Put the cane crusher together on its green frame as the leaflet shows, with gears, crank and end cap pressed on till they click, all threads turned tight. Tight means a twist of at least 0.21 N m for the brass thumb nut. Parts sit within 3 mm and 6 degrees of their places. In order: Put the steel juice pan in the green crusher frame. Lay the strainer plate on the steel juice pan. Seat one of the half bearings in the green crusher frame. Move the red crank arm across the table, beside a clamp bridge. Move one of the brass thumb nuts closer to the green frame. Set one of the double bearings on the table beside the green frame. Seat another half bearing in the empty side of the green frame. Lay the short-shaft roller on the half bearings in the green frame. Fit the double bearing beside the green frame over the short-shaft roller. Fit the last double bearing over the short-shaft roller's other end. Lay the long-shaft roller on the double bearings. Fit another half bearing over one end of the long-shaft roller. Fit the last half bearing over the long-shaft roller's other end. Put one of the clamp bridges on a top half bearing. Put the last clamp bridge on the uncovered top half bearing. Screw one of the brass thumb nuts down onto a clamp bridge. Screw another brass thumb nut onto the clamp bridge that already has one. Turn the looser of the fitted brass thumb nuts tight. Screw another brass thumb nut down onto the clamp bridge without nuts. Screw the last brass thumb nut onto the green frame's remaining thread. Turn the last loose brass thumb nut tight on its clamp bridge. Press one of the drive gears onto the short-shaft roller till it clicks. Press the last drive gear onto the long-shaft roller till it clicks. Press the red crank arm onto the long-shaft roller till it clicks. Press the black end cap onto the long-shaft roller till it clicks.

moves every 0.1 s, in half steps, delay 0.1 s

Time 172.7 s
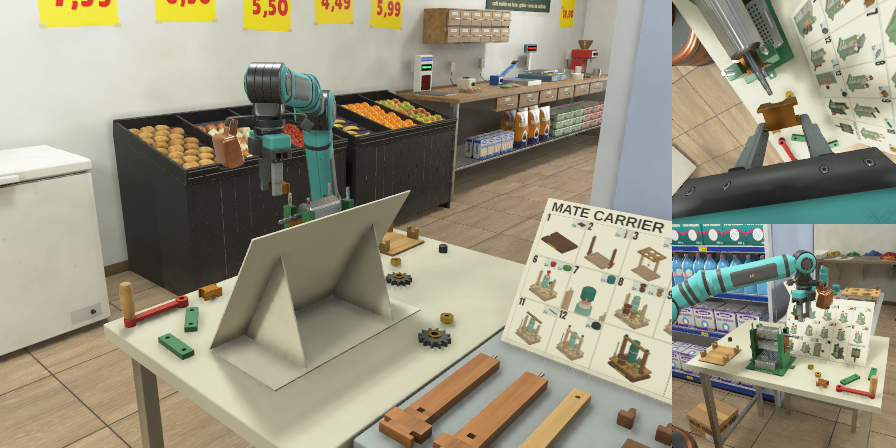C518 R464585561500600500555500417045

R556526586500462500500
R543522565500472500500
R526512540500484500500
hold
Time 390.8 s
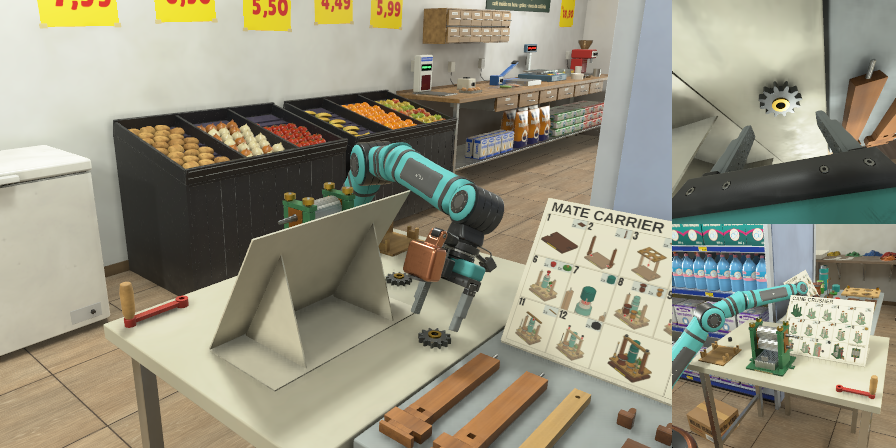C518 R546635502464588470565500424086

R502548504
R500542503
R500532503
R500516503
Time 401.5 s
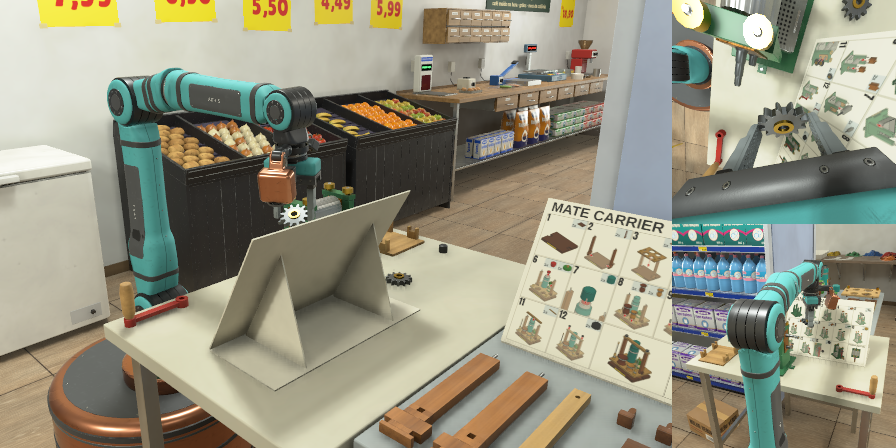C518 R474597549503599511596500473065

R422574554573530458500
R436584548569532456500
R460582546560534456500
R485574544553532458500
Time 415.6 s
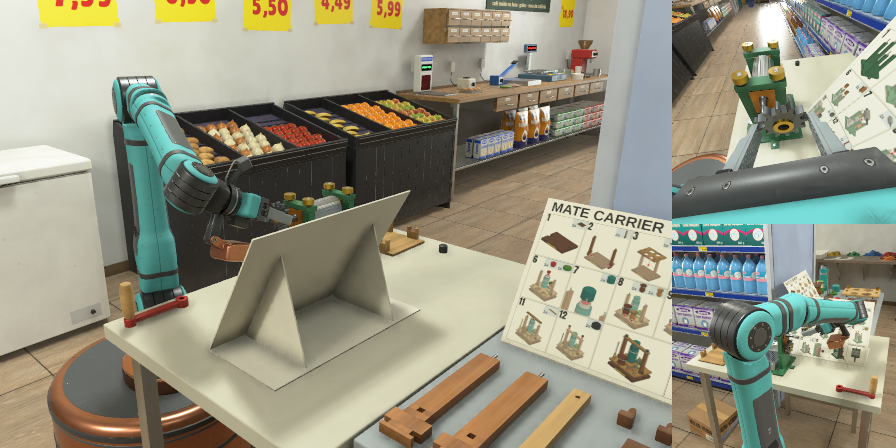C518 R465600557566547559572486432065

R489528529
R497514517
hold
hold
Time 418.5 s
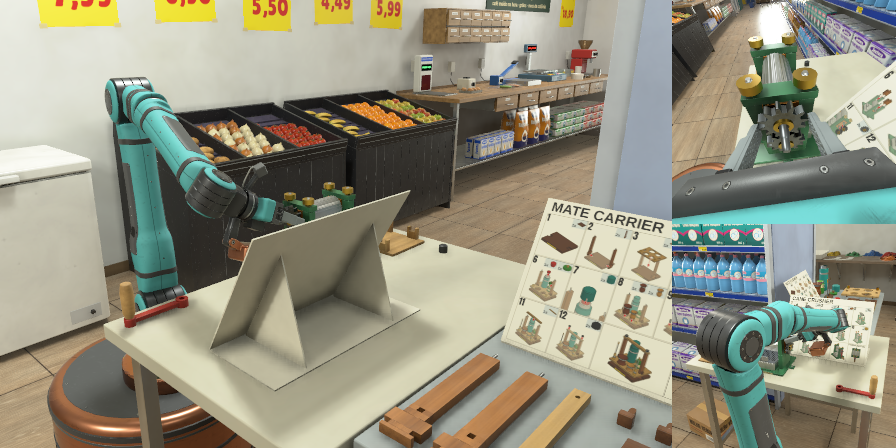C518 R473606573565546560572487432065

R508498512
hold
R505498509
R503498506
R500498503
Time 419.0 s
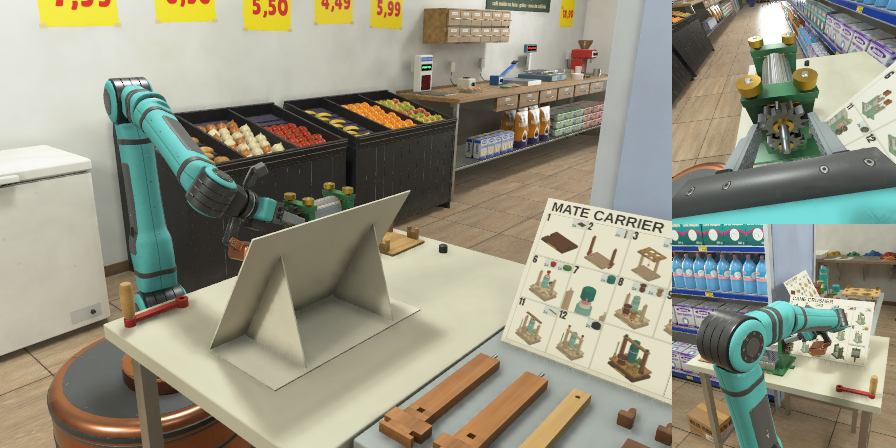C518 R473606573565547560572487432065

R497498500
R496498498
R494498497
R494498497
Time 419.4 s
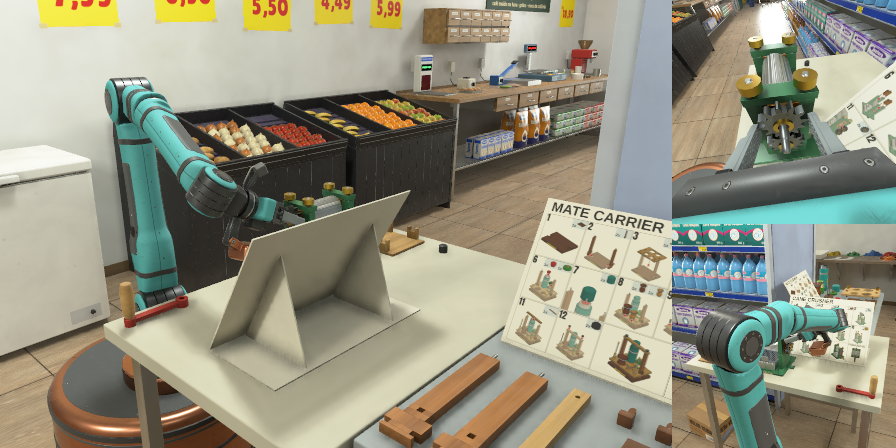C518 R473606573565547560572487432065

hold
hold
R494500497499500501513
hold
hold
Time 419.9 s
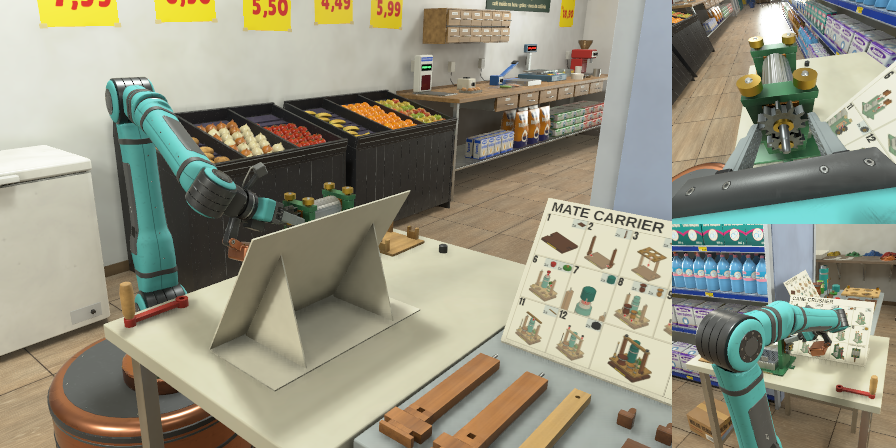C518 R473606573565546560572487432073

R499498501500500500500
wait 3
R487492493
R478484482499500501500
R457480466495500513500
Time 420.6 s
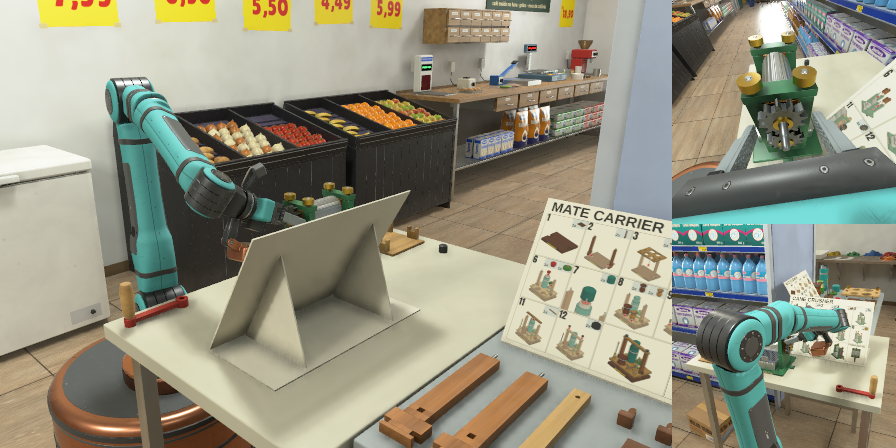C518 R472607572565547560572487432078

R439484456488500528464
R419502450478500546500
R404522448468500560500
R394542448461500569500
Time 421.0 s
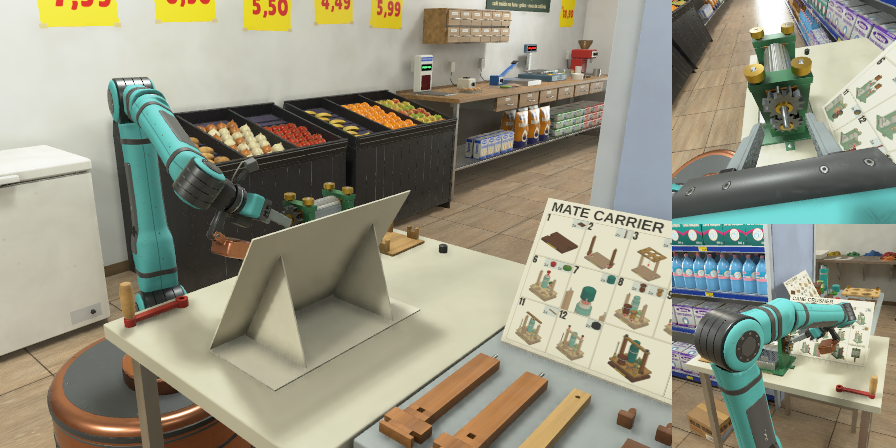C518 R466604567561553558573491432059

R386556447456502573500
R382560445449502574500
R379562445445502573500
R379562443440500570500
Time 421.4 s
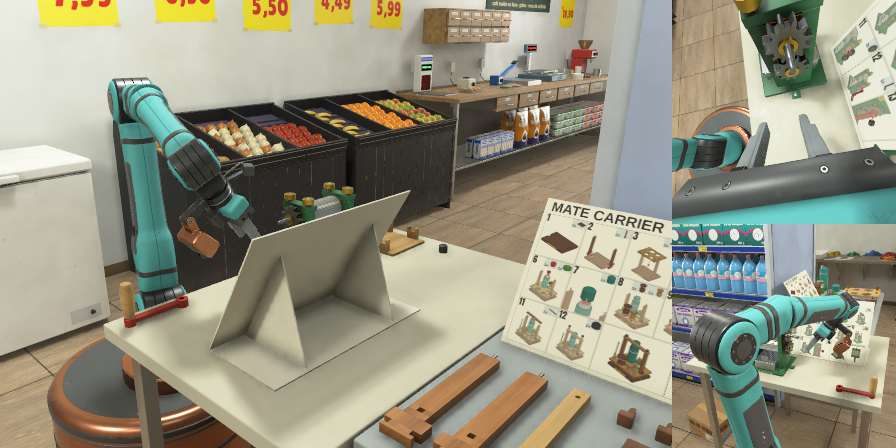C518 R448612558534584542573505432042

R378560442437500568500
R378558440434498564500
R377556438430496560500
R382552440430492554500
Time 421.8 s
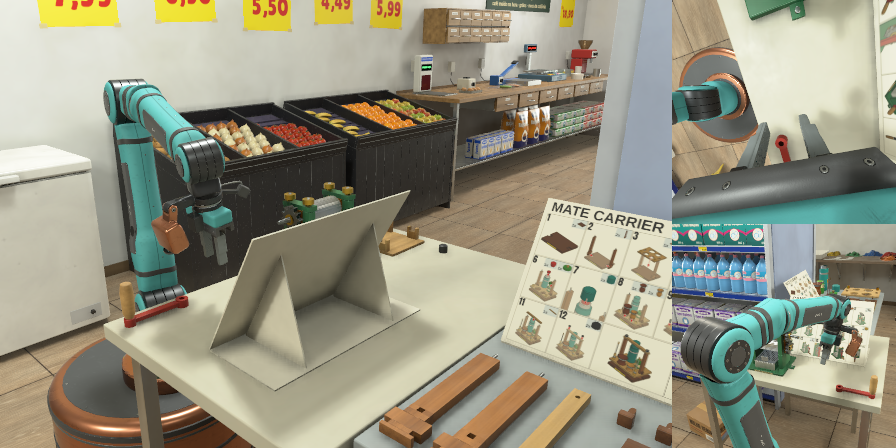C518 R429622549500599512570509429042

R389546442433490549500
R412536453442490539500
R434526465456492530500
R461514480472494517500
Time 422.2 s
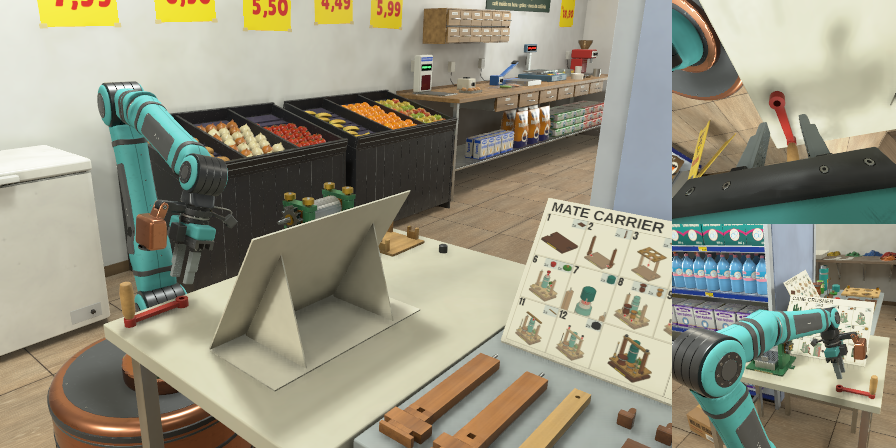C518 R412630540474594478571503430042

hold
hold
R497500500
hold
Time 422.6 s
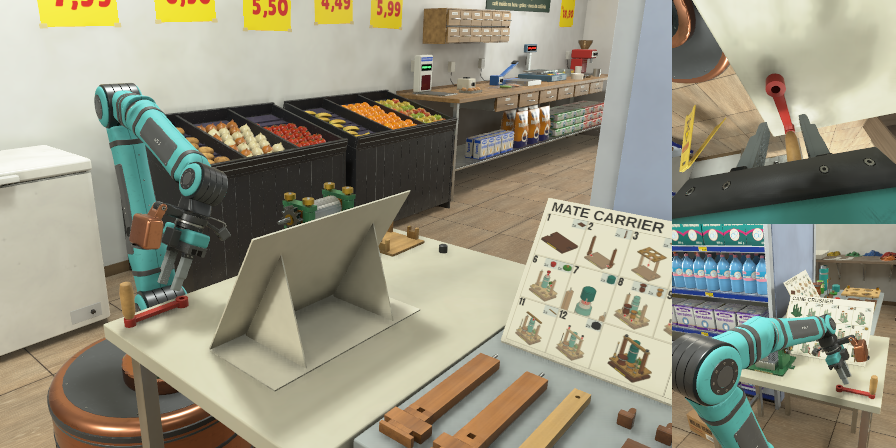C518 R407632538468589466573500431042

hold
hold
hold
R497500500
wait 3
R499514501
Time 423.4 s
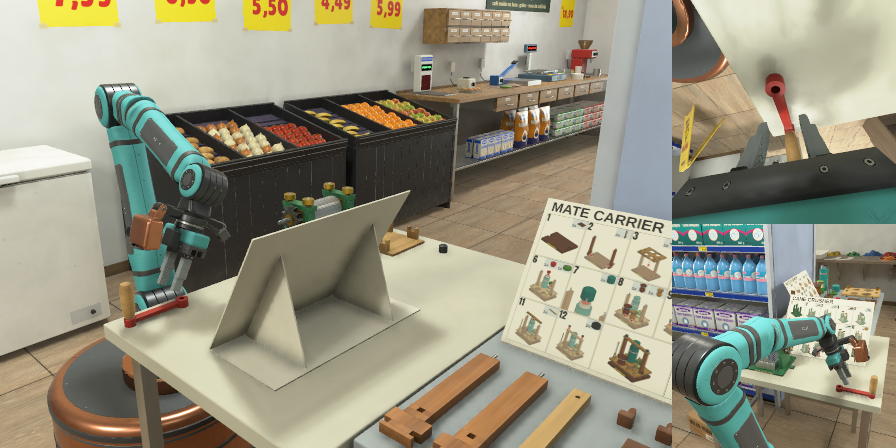C518 R407632537468588466573500432042

R498530504
R498550504
R497560503
R497556503
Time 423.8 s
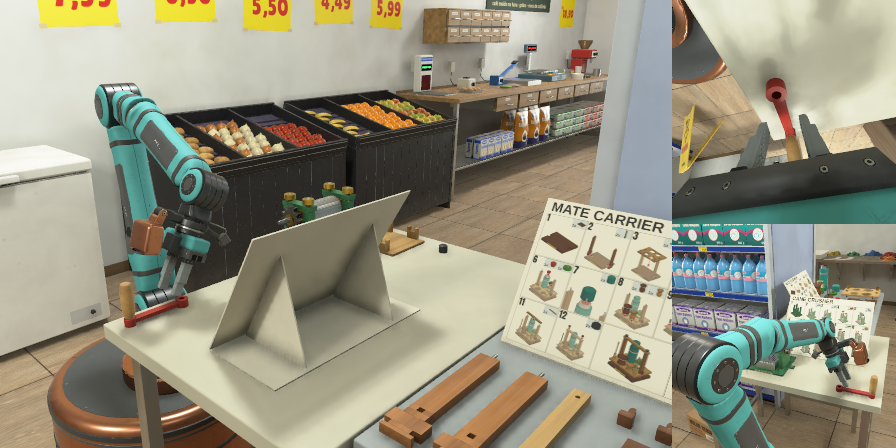C518 R407636538468588466573500432042

R499542501
R499524501
hold
hold
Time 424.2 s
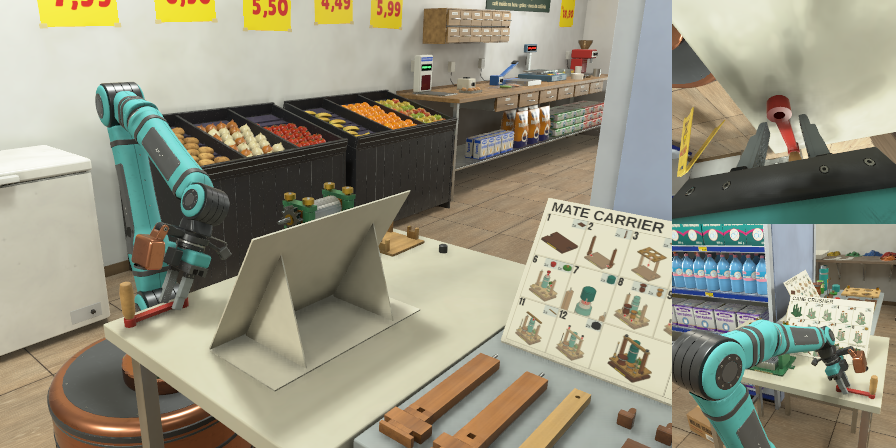C518 R407644538468588466573500432042

R499500501500500500460
R499500501500500500460
R499498501500500500464
R499498501
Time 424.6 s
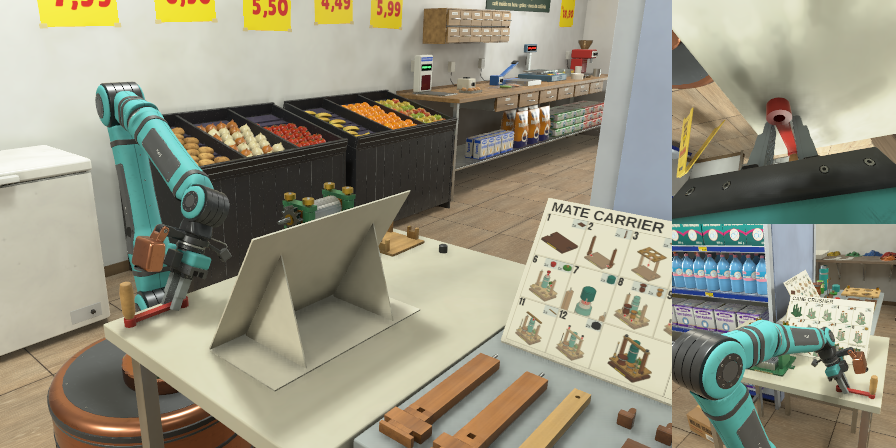C518 R407644538468588466573500432018

R499496501
R499488501
R499478501
R499456501
R499440501
